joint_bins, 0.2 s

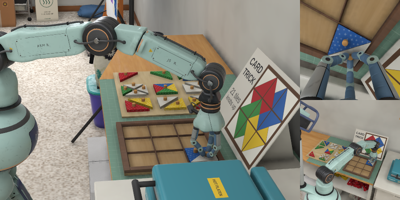R joints 22 65 42 2 68 -20, 635 -262 38, 0 0 -100, 100 -6 0, 8, tips 0 -11 146, 12 6 146, -9 6 146. Torso joints 307. Base. Camera 253 -1570 842, 14 90 -42, 99 -14 2

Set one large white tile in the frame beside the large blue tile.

128 129 128 128 127 128 0 129 128 128 128 129 128 127 128 129 128 128 128 128
